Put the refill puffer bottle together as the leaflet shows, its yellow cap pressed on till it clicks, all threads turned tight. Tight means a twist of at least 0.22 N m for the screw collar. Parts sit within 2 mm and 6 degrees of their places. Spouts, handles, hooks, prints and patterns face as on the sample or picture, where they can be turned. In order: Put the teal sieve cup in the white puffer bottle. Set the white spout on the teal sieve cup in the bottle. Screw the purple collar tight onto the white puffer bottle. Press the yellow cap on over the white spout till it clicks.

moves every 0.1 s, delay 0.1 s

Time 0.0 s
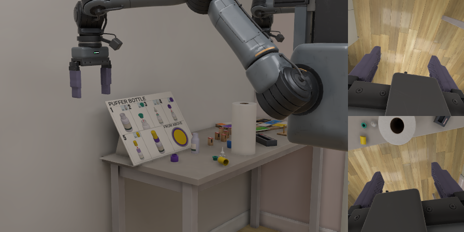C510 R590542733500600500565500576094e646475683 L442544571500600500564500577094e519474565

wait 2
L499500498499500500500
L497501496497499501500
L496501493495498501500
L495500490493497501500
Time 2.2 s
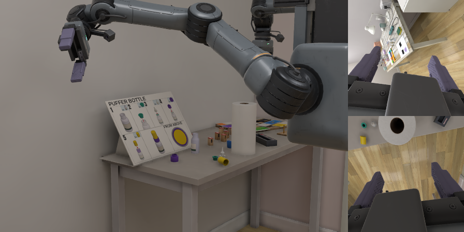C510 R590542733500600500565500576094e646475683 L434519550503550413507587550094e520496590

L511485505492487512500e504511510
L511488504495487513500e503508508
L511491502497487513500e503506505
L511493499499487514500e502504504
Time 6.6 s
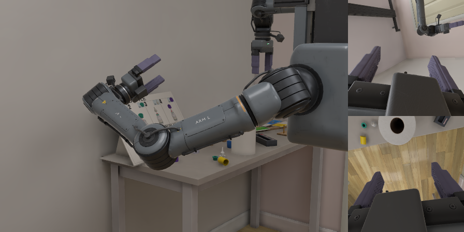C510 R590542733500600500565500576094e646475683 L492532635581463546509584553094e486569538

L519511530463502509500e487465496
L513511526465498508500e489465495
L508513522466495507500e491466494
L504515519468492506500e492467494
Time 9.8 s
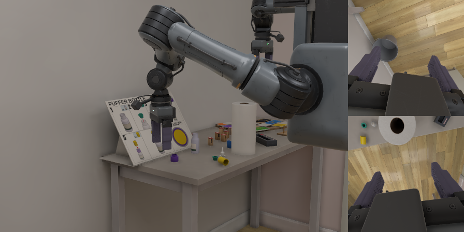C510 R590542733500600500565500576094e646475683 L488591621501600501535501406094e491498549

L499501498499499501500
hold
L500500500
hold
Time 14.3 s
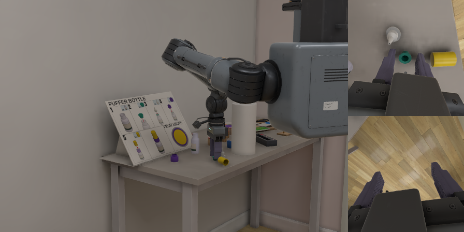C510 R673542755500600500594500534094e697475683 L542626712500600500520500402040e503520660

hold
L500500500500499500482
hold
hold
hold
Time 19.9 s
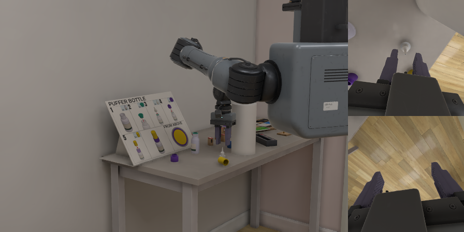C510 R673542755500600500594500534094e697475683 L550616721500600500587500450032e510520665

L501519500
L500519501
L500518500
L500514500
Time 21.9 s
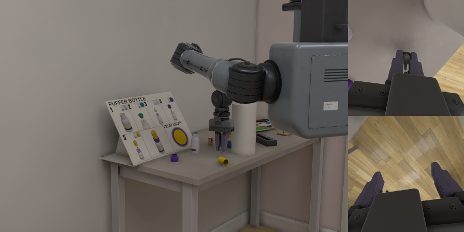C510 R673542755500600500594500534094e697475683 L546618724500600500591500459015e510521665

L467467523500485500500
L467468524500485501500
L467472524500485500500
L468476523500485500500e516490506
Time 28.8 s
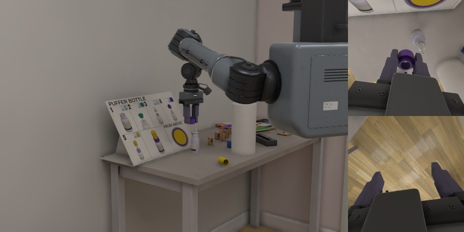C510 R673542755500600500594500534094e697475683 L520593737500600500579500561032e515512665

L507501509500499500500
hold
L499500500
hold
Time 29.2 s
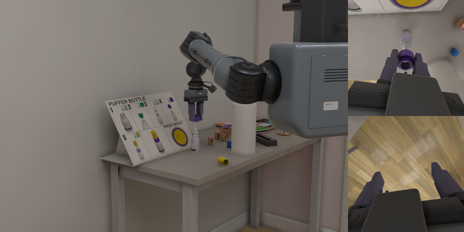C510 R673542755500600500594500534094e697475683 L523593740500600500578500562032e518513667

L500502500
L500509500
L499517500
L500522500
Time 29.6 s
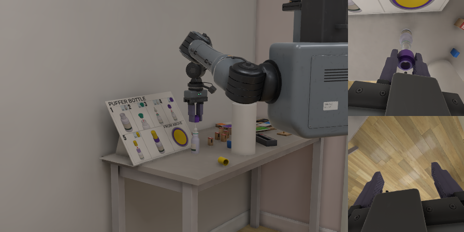C510 R673542755500600500594500534094e697475683 L522596741500600500578500562032e518516668

L500524500
L500519500
L500513500501500500500
L499510500
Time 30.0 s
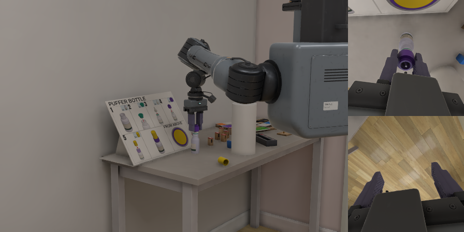C510 R673542755500600500594500534094e697475683 L522605741500600500578500562032e516520668

L499509500
L500505501
hold
hold
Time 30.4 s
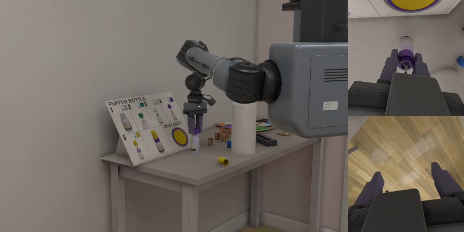C510 R673542755500600500594500534094e697475683 L522607741501600501578499562032e516521668

L500505498
hold
hold
L500501498
L500497498
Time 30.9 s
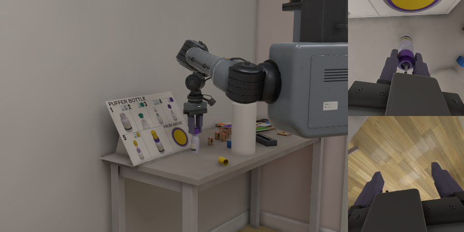C510 R673542755500600500594500534094e697475683 L522607741501600501578499562032e516521668

L500496500
L500497501
hold
hold
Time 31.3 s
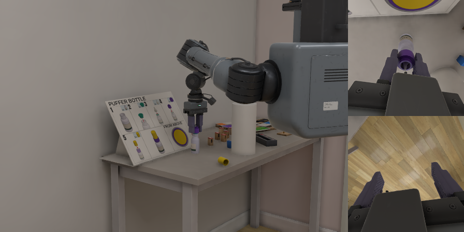C510 R673542755500600500594500534094e697475683 L522606741500600500578500562032e516521668

hold
L500501500
L500503500
L500504499
L500504500
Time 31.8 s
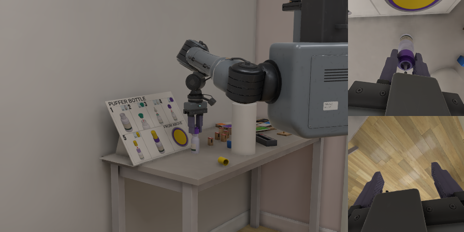C510 R673542755500600500594500534094e697475683 L522607741500600500578500562032e516521668

L500504500
hold
hold
L500500498
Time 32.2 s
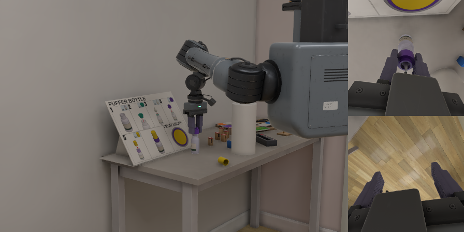C510 R673542755500600500594500534094e697475683 L522607741500600501578499562032e516521668

L500497498e502495500
L500496500e504494501
hold
hold
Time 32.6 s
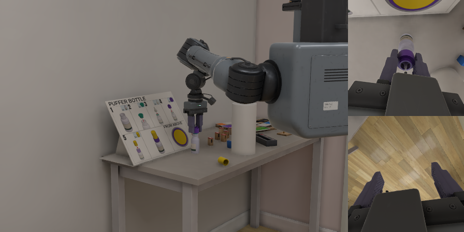C510 R673542755500600500594500534094e697475683 L522605741500600500578500562032e516519668

hold
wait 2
L500501499
L500502499
L500503500
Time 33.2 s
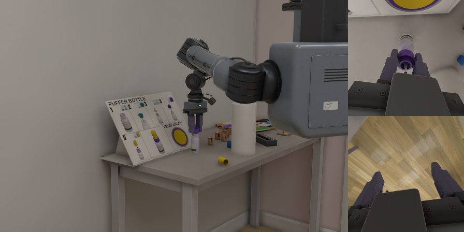C510 R673542755500600500594500534094e697475683 L522606740500600500578500562032e516520668

L500503500
L500504500
L500504500
hold
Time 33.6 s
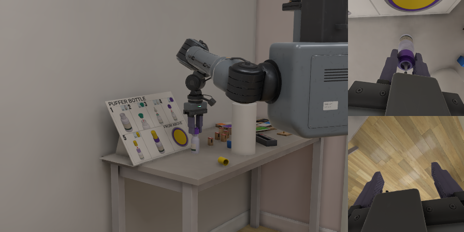C510 R673542755500600500594500534094e697475683 L522607741500600501578499562032e516520668

hold
L500500499
L500496499
L500492500
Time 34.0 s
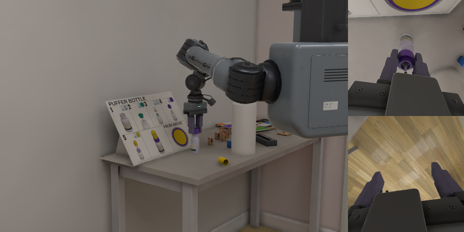C510 R673542755500600500594500534094e697475683 L522606740500600500578500562032e516520668

L500490500
L500494500
hold
hold
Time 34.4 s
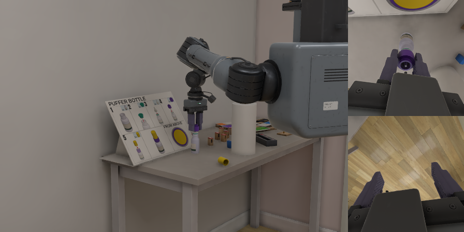C510 R673542755500600500594500534094e697475683 L522603741500600500578500562032e516519668

hold
L500502500
L500505500
L500508500
L500509500
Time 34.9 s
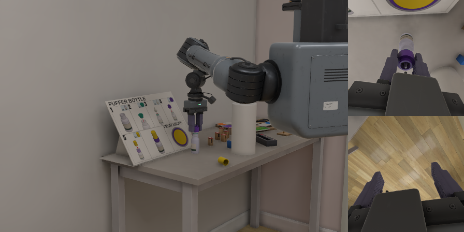C510 R673542755500600500594500534094e697475683 L522605741500600500578500562032e516520668

L500508500
L500505500
hold
hold
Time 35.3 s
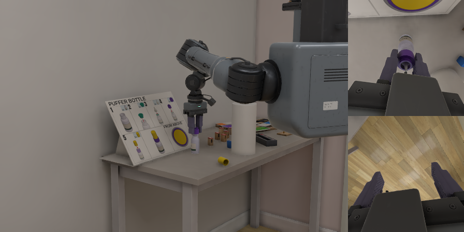C510 R673542755500600500594500534094e697475683 L522607741500600501578499562032e516520668

L500500498
L500495499
L500492500
L500491500
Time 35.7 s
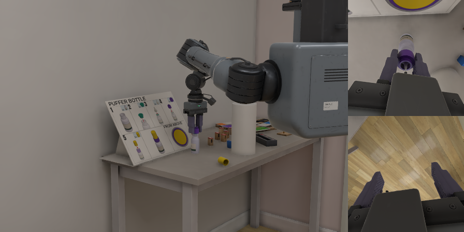C510 R673542755500600500594500534094e697475683 L522605741500600500578500562032e516520668

L500494500
hold
hold
hold
L500501500
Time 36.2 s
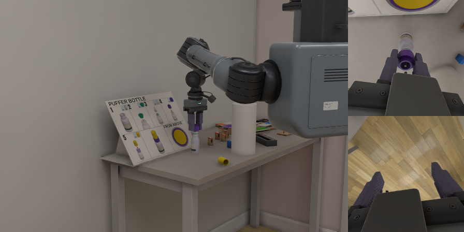C510 R673542755500600500594500534094e697475683 L522603741500600500578500562032e516519668

L500502500
L500505500
L500508500
L500509500
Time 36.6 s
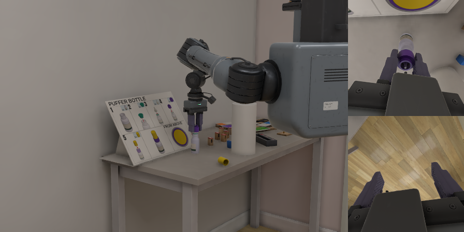C510 R673542755500600500594500534094e697475683 L522605741500600500578500562032e516520668

L500508500
L500504500
hold
hold
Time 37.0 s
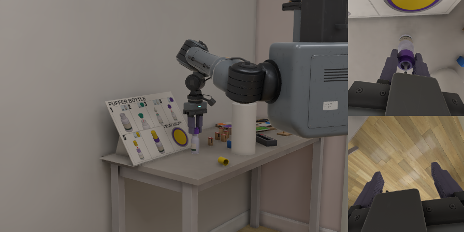C510 R673542755500600500594500534094e697475683 L522607741500600501578499562032e516521668

L500500499
L500495499
L500491499
L500490500
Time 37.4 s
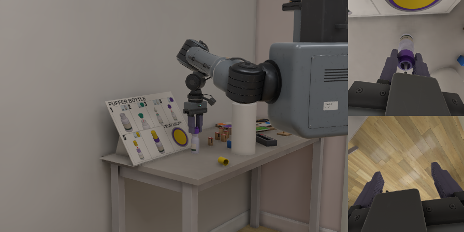C510 R673542755500600500594500534094e697475683 L522605741500600501578500562032e516520668

L500495500
hold
hold
hold
L500502500
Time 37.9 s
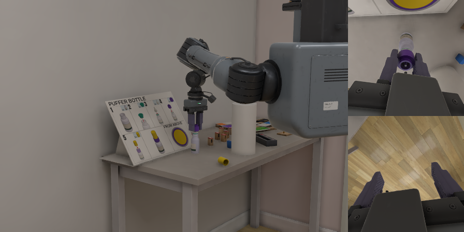C510 R673542755500600500594500534094e697475683 L522603741500600500578500562032e516519668

L500505500
L500507500
L500508500
L500508500
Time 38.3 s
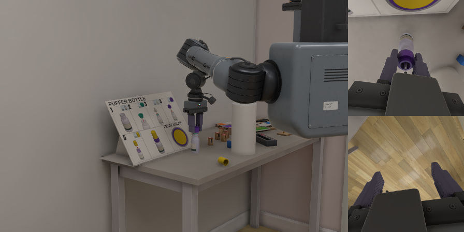C510 R673542755500600500594500534094e697475683 L522606741500600500578500562032e516521668

L500505500
hold
L501504499
hold
L501503499
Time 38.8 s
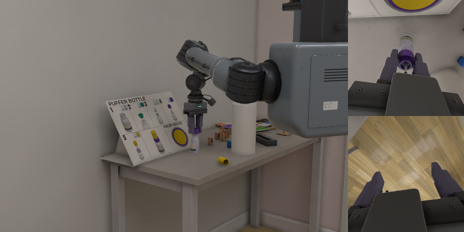C510 R673542755500600500594500534094e697475683 L522607741500600501578500562032e516521668

L501500499
L501495499
L500491500e503492500
L499491500
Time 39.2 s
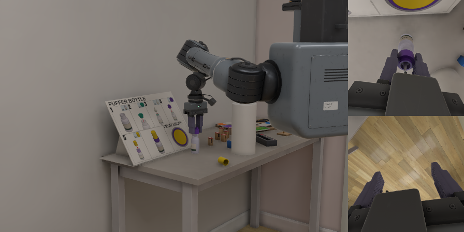C510 R673542755500600500594500534094e697475683 L522605741500600500578500562032e516519668

L500495500
hold
hold
hold
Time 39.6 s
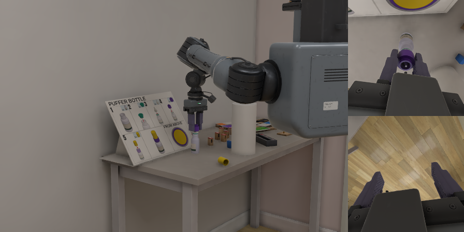C510 R673542755500600500594500534094e697475683 L522603741500600500578500562032e516519668

hold
L500501500
L500503500
L500505500
L500505500
L500504500
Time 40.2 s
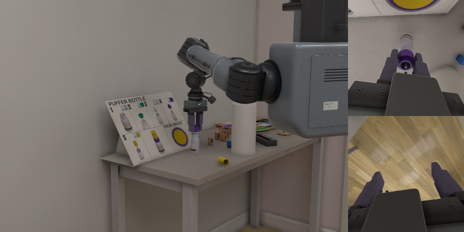C510 R673542755500600500594500534094e697475683 L522605741500600500578500562032e516519668

hold
L500501500
hold
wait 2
L501501501
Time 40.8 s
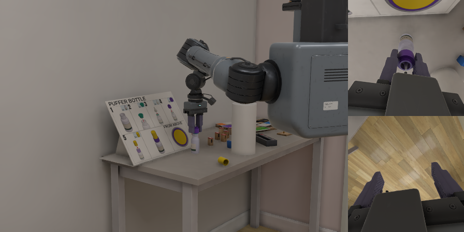C510 R673542755500600500594500534094e697475683 L522606741500600500578500562032e516520668

L501503501
L500504500
L499504500
L500505500
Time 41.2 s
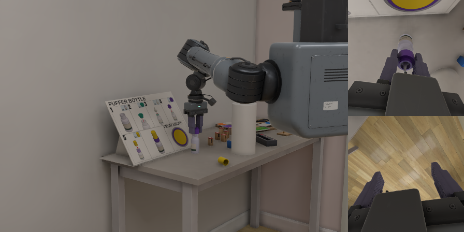C510 R673542755500600500594500534094e697475683 L522607741500600500578500562032e517521668

L500505499
L500505499
hold
hold
L500503500499500502500
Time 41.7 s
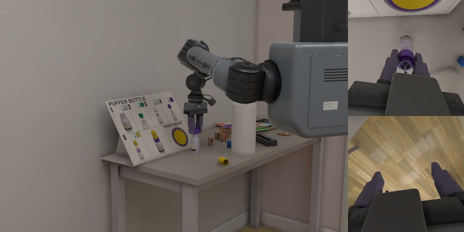C510 R673542755500600500594500534094e697475683 L522607741500600500578500562032e517521668

L500500500498500503500
L501500500497500504500
L500500500497500504500
L500500500498500503500
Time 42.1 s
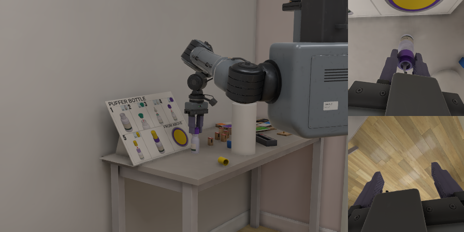C510 R673542755500600500594500534094e697475683 L522607741495600496578506562032e523522671

L498500499
hold
L499501499501500499500
L500502500502500498500
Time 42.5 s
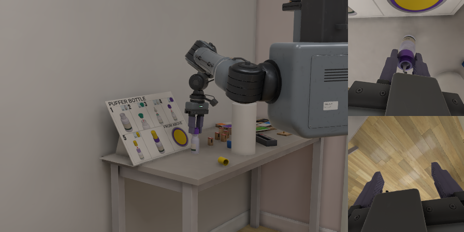C510 R673542755500600500594500534094e697475683 L522607741494600495578508562032e523522671

L500502500502500496500
L501502501503500496500
L501501501503500496500
hold
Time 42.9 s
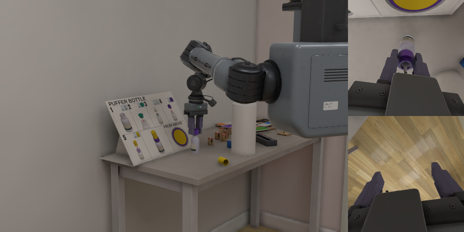C510 R673542755500600500594500534094e697475683 L522608741499600499578502562032e517521669

hold
hold
L500501500
R500500500500500500465
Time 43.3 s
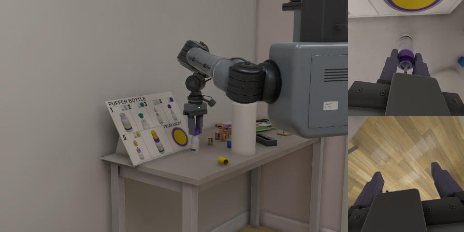C510 R673542755500600500594500534094e697475683 L522608741500600500578500562032e516522668

R502501499501497500500 L500502499
R505502497503493499500e507495489 L500503498499500500500
R507504495504489499500e512495484 L501505497
R508505494505486499500e519499484 L501507496
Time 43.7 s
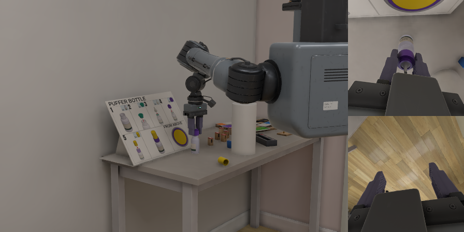C510 R674542754501600503591498541071e700474680 L522608741500600500578500562032e516522668

R508506494507485499500e524503484 L501508496498507500500
R507507494508484500500 L501508496498519500500
R505507494507483500500 L501508496499532500500
R503507494508484500500 L501508495499544499500e502492499
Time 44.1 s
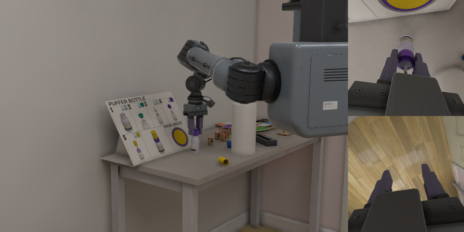C510 R678545752499599514579492561059e711476673 L522608741500600500589500546032e516520668

R501508495509484500500 L501508496498551499500e504494500
R499508496509484500500 L501508496498554500500e505500502
R497507497509485500500 L501508496498554500500e503504502
R495507497509485501500 L501508495498554500500e500505501
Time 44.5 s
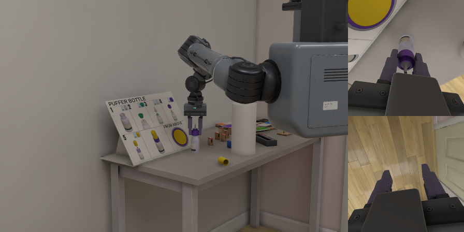C510 R677548750494596527561482577059e722482667 L522608741500600500596500471032e518518668

R493507497509484502500 L501508495498554499500e501503501
R491508497510485501500 L501508495498554499500e501503501
R489507497510486501500 L501508495498553500500e501506502
R487506497510485502500 L501508495498553500500e501506502
